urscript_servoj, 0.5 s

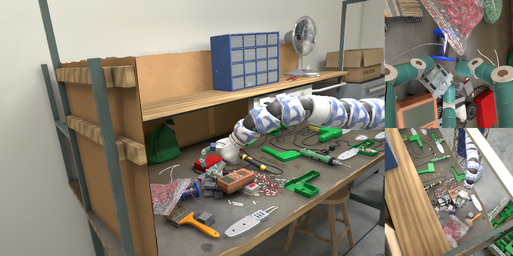R joints -85 26 34 5 -12 -22 94, 930 182 139, 70 -11 -71, 18 -93 33, 35, tips 0 -30 147, 15 9 143, -24 14 146. Torso joints 407. Camera 796 1071 555, 19 -94 -27, -98 -17 -9
servoj([-1.4853, 0.4593, 0.5956, 0.0810, -0.2059, -0.3756, 1.6350])
rq_move(193)
set_thumb([0.000, -0.030, 0.147])
set_index([0.015, 0.009, 0.143])
set_middle([-0.024, 0.014, 0.146])
set_torso([0.407])

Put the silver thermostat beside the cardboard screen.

servoj([-1.5011, 0.3737, 0.4724, 0.1461, -0.3843, -0.4951, 2.1721])
rq_move(220)
set_thumb([0.000, -0.021, 0.144])
set_middle([-0.019, 0.003, 0.143])
